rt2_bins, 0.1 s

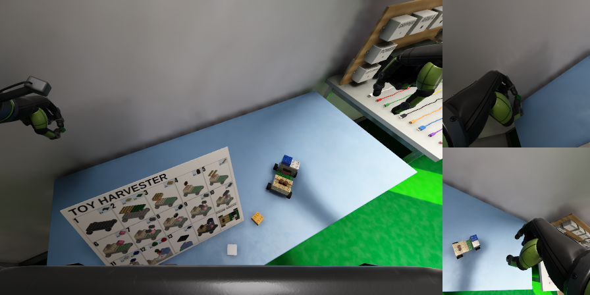R 401 -358 1173, -1 0 -100, 99 17 -1, 27, tips 15 17 124, 15 76 125, 6 43 74, -10 41 66, -21 39 60. L 407 428 1063, -1 -1 -100, -93 -37 1, 4, tips 18 -33 106, 18 -59 108, 6 -45 63, -10 -43 56, -22 -42 51. Base. Head 0 54. Camera 94 0 1419, 59 0 -81, 0 -100 0

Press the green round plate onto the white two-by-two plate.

0 129 129 128 128 128 128 182 128 128 128 128 128 128 128 128 128 128 128 128 128 128 128 129 129 127 128 128 128 255 128 128 128 128 128 128 128 128 128 128 128 128 128 128 128 127 126 128 128 128
